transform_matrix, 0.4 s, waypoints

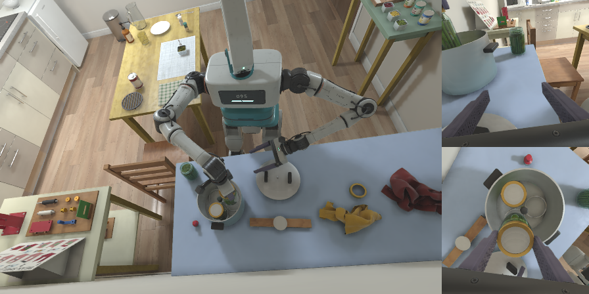R 529 -43 239, 0 0 -100, -78 -62 0, 71. L 316 48 78, 26 -87 -41, -96 -29 1, 108. Base. Camera 784 147 1161, -44 -23 -87, -15 97 -19
right matrix: 0.623 -0.783 -0.005 0.529 -0.783 -0.623 0.000 -0.043 -0.003 0.004 -1.000 0.239; gripper: 0.071
left matrix: 0.126 -0.957 0.263 0.316 -0.387 -0.291 -0.875 0.048 0.913 0.009 -0.407 0.078; gripper: 0.108
base: 0.000 0.000 0.000

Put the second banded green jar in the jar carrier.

right matrix: 0.624 -0.782 -0.008 0.529 -0.782 -0.624 -0.002 -0.043 -0.003 0.007 -1.000 0.179; gripper: 0.061
left matrix: 0.126 -0.957 0.263 0.315 -0.387 -0.291 -0.875 0.048 0.913 0.008 -0.407 0.078
